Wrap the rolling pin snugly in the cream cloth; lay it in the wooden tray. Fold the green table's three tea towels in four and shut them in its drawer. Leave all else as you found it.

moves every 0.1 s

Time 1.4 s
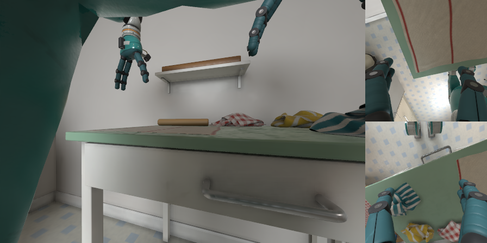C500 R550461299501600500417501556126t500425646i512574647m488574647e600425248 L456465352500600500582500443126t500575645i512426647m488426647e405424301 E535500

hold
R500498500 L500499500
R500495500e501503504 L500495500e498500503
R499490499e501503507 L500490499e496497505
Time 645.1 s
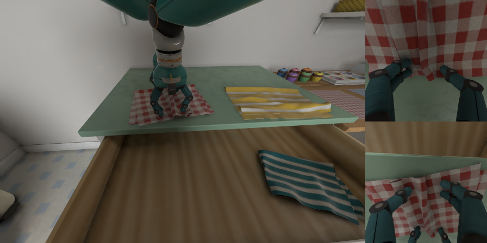C540 R490555332497600509402499481057t500462646i512537647m488537647e534478268 L482555372500599510402501482057t500538645i512463647m488463647e450474304 E517540

Rt500496500i500504500m500504500 Lt500504500i500496500m500496500
Rm500503500 Li500497500m500497500
hold
hold
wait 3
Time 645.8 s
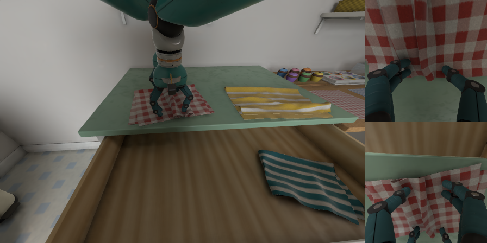C540 R490555332497600509402499481064t500459646i512540647m488539646e534478268 L482555372500599510402501482063t500541645i512461647m488461647e450474304 E517540

hold
L500499500
R500499500
hold
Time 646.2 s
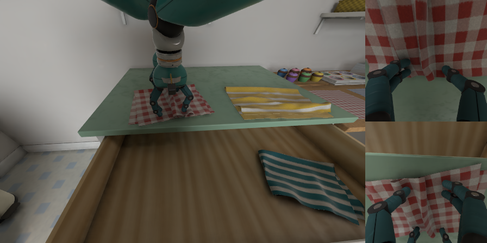C540 R490555332497600509402499481064t500459646i512540647m488539646e534478268 L482555372500599510402501482063t500541645i512461647m488461647e450474304 E517540

hold
hold
R504492500t500504500i500496500m500496500 L499492499t500496500i500504500m500504500
R508483501t500509500i500491500m500491500 L498483498t500491500i500509500m500509500
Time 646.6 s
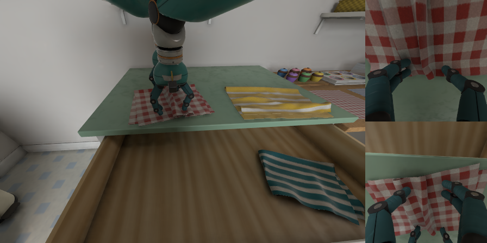C540 R491552332497600509402499481060t500461646i512538647m488538647e535477269 L482553372499599510402501482060t500539645i512462647m488462647e449473304 E517540

R509479501t500503500i500498500m500498500e514483505 L498479499t500497500i500502500m500502500
R509482500t500509498i500493499m500493499e515485504 L497482497t500491499i500507499m500507499
R517489504502499504500t500506500i500493500m500494500e531490505 L491488492t500495500i500505500m500505500
R526498505503499509500t500512500i500488500m500488500 L483495486t500492500i500509500m500509500
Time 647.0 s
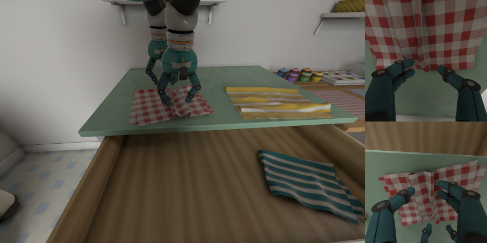C540 R497546334493599511402496481043t500470645i512530647m488530646e545471271 L479546369499599510402501482044t500531645i512470646m488470646e442465305 E517540

R530501506504499510500t500511501i500488500m500489501 L480497483t500499500i500501500m500501500e467481501
R529501507505498510500t500511500i500488500m500488500 L481497482t500492498i500506499m500505499e470482498
R529501507505498511500t500503500i500498500m500498500 L481497481t500494500i500505500m500506500e471485497
R527501506505499510500t500508497i500493498m500493498 L481499480499500499500t500492501i500508501m500508501e472487496
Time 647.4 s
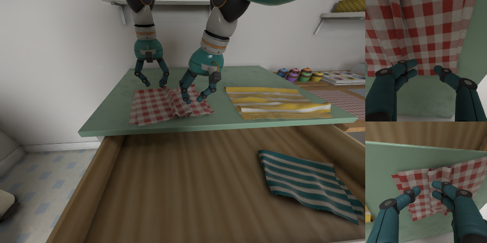C540 R510547337477596518404482478023t500480645i512520647m488520647e566472270 L471545361500599511402501482031t500524645i512476646m488476646e427458304 E517540

R517501503503499506500t500503500i500496500m500496500 L488501476501500497500t500496500i500504500m500504500
R506501501t500504500i500495500 L496503470503501495500t500499500i500502500m500502500
R500503500t500499501i500501500m500501500 L499506467504501494500t500496500i500505500m500505500
R500503500t500508497i500493498m500493498 L499506467504501493500
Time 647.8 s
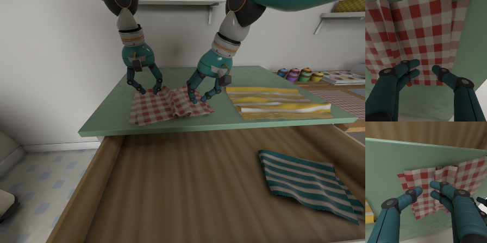C540 R512547338474595519405479476015t500484645i512516646m488516646e572474268 L469546348507598516402510483022t500520645i512481647m488481647e415452301 E517540

R501503500t500501500i500498500m500498500 L500504467504501493500i500505500m500505500
R502503500t500505498i500495499m500495499 L500505466504501494500t500498499i500503499
Rt500510496i500492497m500492497 L500505466505502494500t500491497i500508498m500507498e481494492
R501502500t500497502i500502501m500501501 L499505469504502494500t500498499i500502499m500502499e483497492
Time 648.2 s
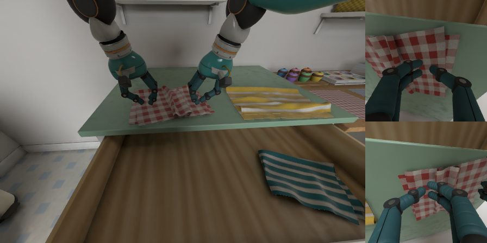C540 R513548338474595519405479476003t500491643i512510645m488511645e572474268 L469548335515596523403519486013t500515644i512485646m488485646e405450297 E517540

Rt500494503i500504502 L500503481502501496500t500491497i500507497m500507497e489500495
Lt500502501i500500501m500500501
Lt500495499i500505499m500505499
L500500500t500505503i500496502m500496502
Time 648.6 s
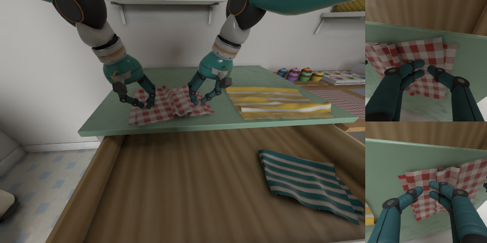C540 R513548338474595519405479476011t500485645i512514647m488513647e572475268 L469549330519595524403522487005t500511643i512489645m488489645e402450296 E517540

R500501500 L500501500i500497501m500497501
R500506500 L500506500
R500512500 L500513500
R500514500 L500516500
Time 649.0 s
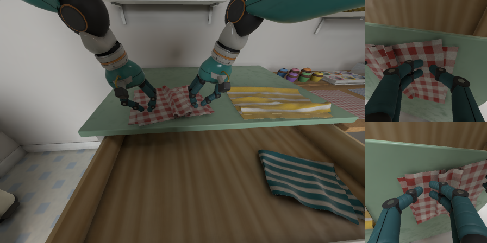C540 R513552338474595519405479477012t500485645i512514647m488514647e571476268 L469552330518595524403522487012t500515646i512487646m488486646e402451296 E517540

R500513500 L500514500
R500509500 L500510500
R500506500 L500506500
R500504500 L500504500
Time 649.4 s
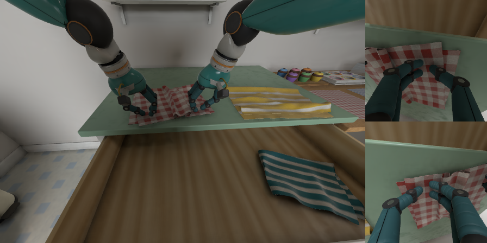C540 R513556338474595519405479476012t500485645i512514647m488514647e570479268 L469556331518595524403522487012t500515645i512487646m488486646e403454297 E517540

R500504500 L500505500
hold
L500504500
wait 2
R501502501 L498503499t500503501
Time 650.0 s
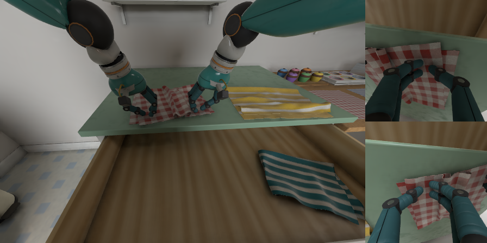C540 R513556338474595520405479476011t500486645i512514647m488514647e570479268 L469556331518595525403522487010t500513644i512486646m488486646e404455298 E517540

R504502501 L495503499t500503502
R505501501t500498501 L494503499t500504502
R505501501 L493503498
R506501501t500496502 L492502498t500507503
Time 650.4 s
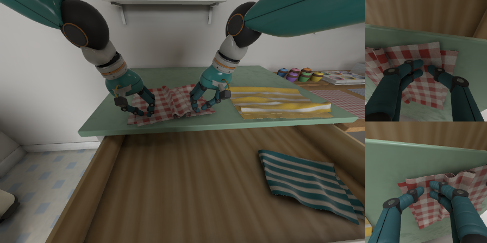C540 R515556338474595519405479476009t500487645i512514647m488514647e571480268 L467556330519595525403522487008t500512644i512486646m488486646e402454297 E517540

R506501501t500495502 L492502498t500508503
R506501501 L493503499t500508503
R506501501t500495502 L493503499t500508503
R507501501 L492503498t500509503
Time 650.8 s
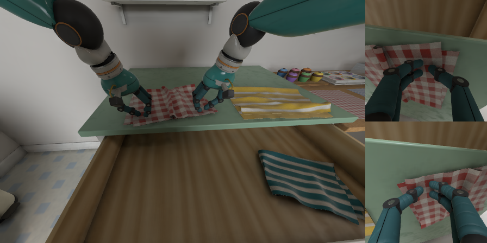C540 R517556339474594519405478476011t500486645i512514647m488514647e572480267 L465556330519595525403522487010t500513645i512486646m488486646e400454296 E517540

R507501502t500495502 L492503498
R506502502 L492503498t500509503
R506502501 L492503498t500509503
Lt500509503
